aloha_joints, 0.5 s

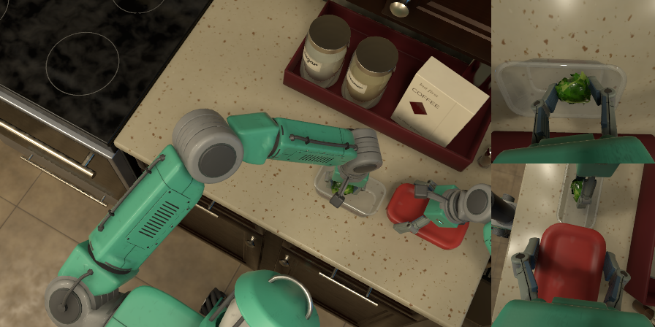R joints 125 29 45 89 -27 -52 112, 559 -149 113, -3 50 -87, 100 6 0, 97. L joints 122 -8 41 74 -36 -59 69, 549 -4 42, 0 0 -100, -31 95 0, 48. Torso joints 310. Base. Camera 72 -30 1287, 30 19 -94, 54 -84 1
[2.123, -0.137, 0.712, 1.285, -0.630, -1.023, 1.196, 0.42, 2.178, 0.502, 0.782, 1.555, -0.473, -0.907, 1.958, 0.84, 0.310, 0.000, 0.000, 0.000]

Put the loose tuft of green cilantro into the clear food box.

[2.078, -0.140, 0.704, 1.288, -0.665, -0.984, 1.215, 0.41, 2.178, 0.502, 0.782, 1.555, -0.473, -0.908, 1.958, 0.76, 0.310, 0.000, 0.000, 0.000]
